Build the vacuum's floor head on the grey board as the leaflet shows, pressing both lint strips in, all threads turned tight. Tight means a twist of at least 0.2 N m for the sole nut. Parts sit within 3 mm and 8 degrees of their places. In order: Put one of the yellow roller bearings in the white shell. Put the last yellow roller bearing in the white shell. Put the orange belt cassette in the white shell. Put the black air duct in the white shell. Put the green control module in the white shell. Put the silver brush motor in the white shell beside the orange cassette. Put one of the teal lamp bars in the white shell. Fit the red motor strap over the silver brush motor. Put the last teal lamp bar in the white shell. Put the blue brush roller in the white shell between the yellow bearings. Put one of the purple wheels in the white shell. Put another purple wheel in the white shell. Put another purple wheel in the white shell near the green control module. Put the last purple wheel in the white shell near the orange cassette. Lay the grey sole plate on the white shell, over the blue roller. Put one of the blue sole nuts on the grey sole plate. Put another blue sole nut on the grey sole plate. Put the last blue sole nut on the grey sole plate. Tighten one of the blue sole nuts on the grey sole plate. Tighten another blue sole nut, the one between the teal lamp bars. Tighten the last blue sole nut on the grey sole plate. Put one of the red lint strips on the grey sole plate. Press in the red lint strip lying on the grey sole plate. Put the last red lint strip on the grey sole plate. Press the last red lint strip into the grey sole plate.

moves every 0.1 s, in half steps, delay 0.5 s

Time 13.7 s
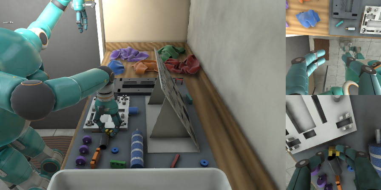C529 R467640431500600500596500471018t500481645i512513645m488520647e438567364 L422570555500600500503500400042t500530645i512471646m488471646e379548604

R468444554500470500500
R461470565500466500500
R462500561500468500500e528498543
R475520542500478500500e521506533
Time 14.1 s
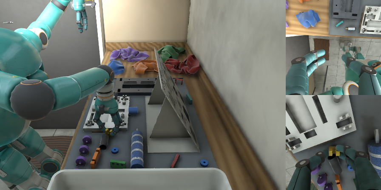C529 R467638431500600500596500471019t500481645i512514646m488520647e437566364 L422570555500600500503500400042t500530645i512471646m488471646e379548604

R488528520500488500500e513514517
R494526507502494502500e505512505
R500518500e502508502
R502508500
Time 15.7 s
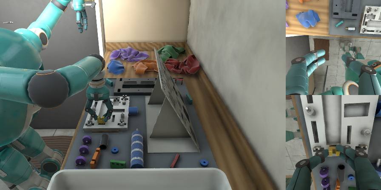C529 R457634446500600501600500503019t500481645i512514646m488520647e443565373 L422570555500600500503500400042t500530645i512471646m488471646e379548604

R500506500
R500508500
R500508500
hold
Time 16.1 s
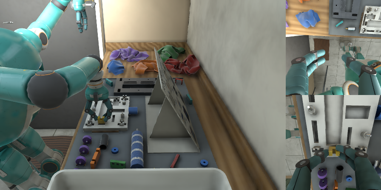C529 R457635447503600501600496508019t500481645i512514646m488520647e443565373 L422570555500600500503500400042t500530645i512471646m488471646e379548604

R500502500
hold
hold
R500508500t500504499i500500499m500493498
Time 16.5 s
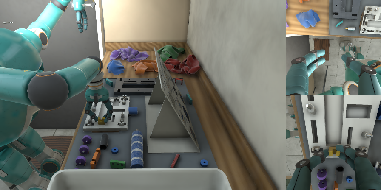C529 R457636447503600501600496508019t500481645i512514646m488520647e443566373 L422570555500600500503500400042t500530645i512471646m488471646e379548604

R500514500t500499500i500499500m500499500
R500512500t500499500i500502500m500501500
Rt500498500i500503501m500503500
Rt500497500i500505501m500504500
Rt500496500i500505500m500504500
R500496500t500496500i500504500m500502500
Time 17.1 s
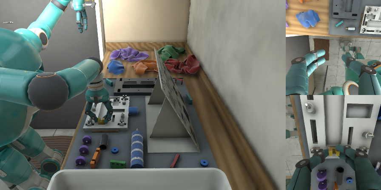C529 R457637447503600501600496508019t500481645i512514646m488520647e443567373 L422570555500600500503500400042t500530645i512471646m488471646e379548604

R500492500t500496500
R500486500t500499500i500504500
R500484500i500504500m500499499
R500490500
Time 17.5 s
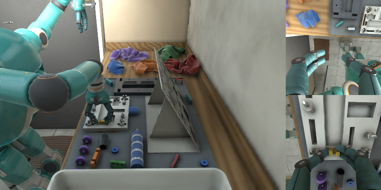C529 R457639447503600501600497508023t500479645i512516646m488523647e443567373 L422570555500600500503500400042t500530645i512471646m488471646e379548604

R500496500t500500501
hold
Ri500501500
R500496500t500502500i500498500m500497500
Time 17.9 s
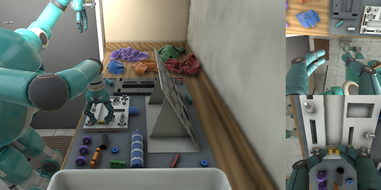C529 R457637447503600501600496508031t500475645i512520646m488525647e443567373 L422570555500600500503500400042t500530645i512471646m488471646e379548604

R503480497500498500500t500504499m500498500
R511462488498494500500t500502500m500498500
R533458460498484502500t500504499i500498500m500498500
R553466434500472502500t500499500i500501500m500501500
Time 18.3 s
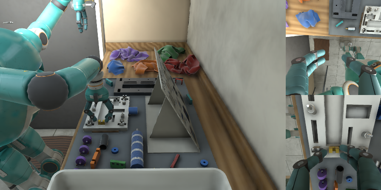C529 R457636447503600501600497508032t500475646i512523646m488524646e443566373 L422570555500600500503500400042t500530645i512471646m488471646e379548604

R568478414500464502500t500499500i500500501m500499500
R573490407500462502500
R574496405500462502500m500499500e472496467
R574500405498460502500
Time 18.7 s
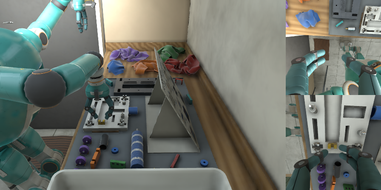C529 R459630445504600501599496512027t500478645i512522646m488522646e442564372 L422570555500600500503500400042t500530645i512471646m488471646e379548604

R576500406498460500500
R574502403498460500500
R574500405498460500500
R573500407498460500500
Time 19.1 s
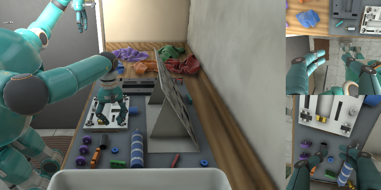C529 R474626426502600502593498537027t500478645i512522647m488521646e436562362 L422570555500600500503500400042t500530645i512471646m488471646e379548604

R570504411498462500500
R567508416498464500500
R558514429498470500500
R547518445496476499500
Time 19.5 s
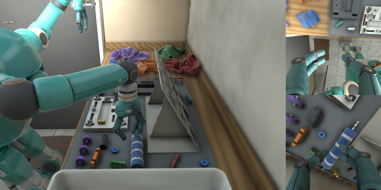C529 R491626405500600501578499563027t500478645i512522647m488521646e432563358 L422570555500600500503500400042t500530645i512471646m488471646e379548604

R530524466496482499500e516506522
R514526485498490500500e510506512
R505518495
R502512500
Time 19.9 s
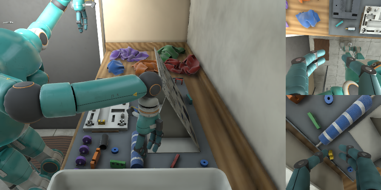C529 R507627387500600501558499581027t500478645i512522647m488521646e435567361 L422570555500600500503500400042t500530645i512471646m488471646e379548604

R500504500
hold
hold
hold
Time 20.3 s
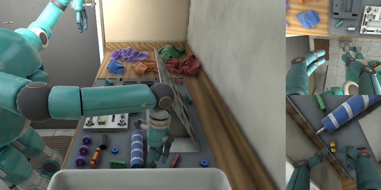C529 R512632380499600500549500587027t500478645i512522647m488521646e439569366 L422570555500600500503500400042t500530645i512471646m488471646e379548604

R500516500500498500500
R498532500500496500500
R498534502500496500500
R500524502
R500514500
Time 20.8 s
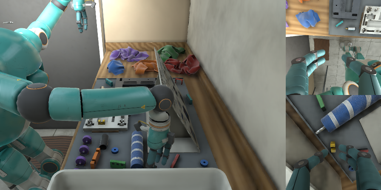C529 R512633380500600500549500587027t500478645i512522647m488521646e439570366 L422570555500600500503500400042t500530645i512471646m488471646e379548604

hold
hold
R500500500
Rt500503500i500495499m500497500
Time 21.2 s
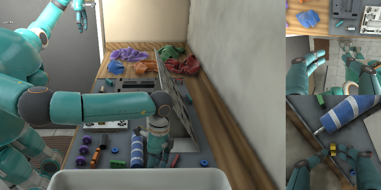C529 R512638380500600500547500588027t500478645i512522647m488521646e439573366 L422570555500600500503500400042t500530645i512471646m488471646e379548604

Rt500504500i500494499m500496500
Rt500504500i500494499
Rt500504500i500495500m500496500
Rt500504500i500496500m500496500
Rt500504500i500496500m500496500
Rt500504500i500495500m500496500
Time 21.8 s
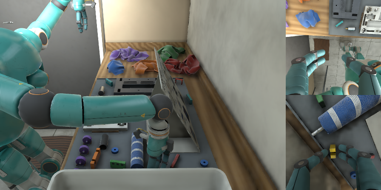C529 R512640380500600500547500588026t500478645i512521647m488521646e439574366 L422570555500600500503500400042t500530645i512471646m488471646e379548604

Rt500502500m500496500
Rt500501500i500499500m500501500
Rt500505498i500496498m500497499
Rt500510496i500493497m500494498
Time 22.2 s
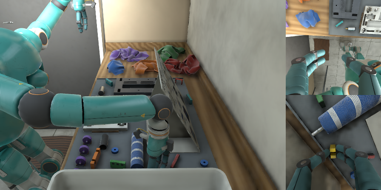C529 R512640380500600500547500588015t500483645i512514646m488516646e439574366 L422570555500600500503500400042t500530645i512471646m488471646e379548604

Rt500513494i500490495m500491496
Ri500490496
Rt500512495i500489496m500492497
hold
